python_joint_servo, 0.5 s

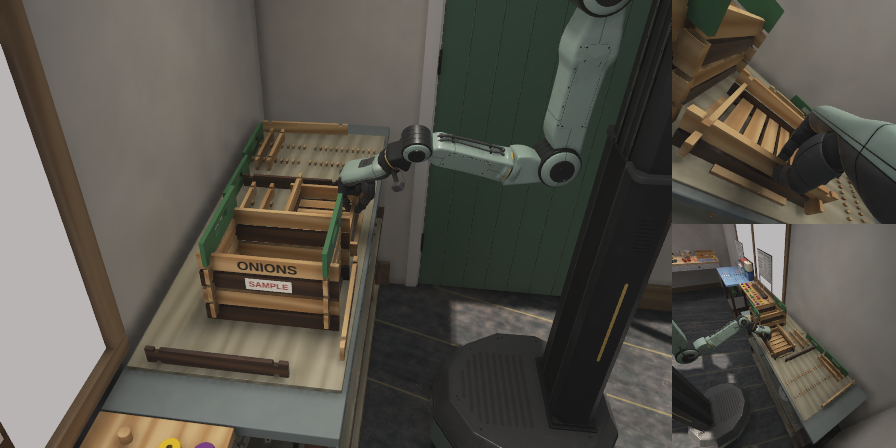R joints -9 -5 111 -22 -66 19, 562 16 100, 11 -16 -98, 98 -17 14, 0, tips 19 44 148, 22 67 150, 8 52 78, -13 46 71. Torso joints 787. Base. Camera 450 1272 948, 10 -81 -58, -99 -12 -1
arm.servo_j([-0.164, -0.092, 1.943, -0.380, -1.152, 0.330])
arm.gripper.move(0.000)
arm.move_thumb(0.019, 0.044, 0.148)
arm.move_index(0.022, 0.067, 0.150)
arm.move_middle(0.008, 0.052, 0.078)
arm.move_ring(-0.013, 0.046, 0.071)
torso.move(0.787)
base.move(0.000, 0.000, 0.000)

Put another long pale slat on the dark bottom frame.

arm.servo_j([-0.164, -0.093, 1.932, -0.382, -1.141, 0.335])
arm.move_thumb(0.019, 0.043, 0.148)
arm.move_index(0.022, 0.066, 0.150)
arm.move_ring(-0.013, 0.046, 0.070)
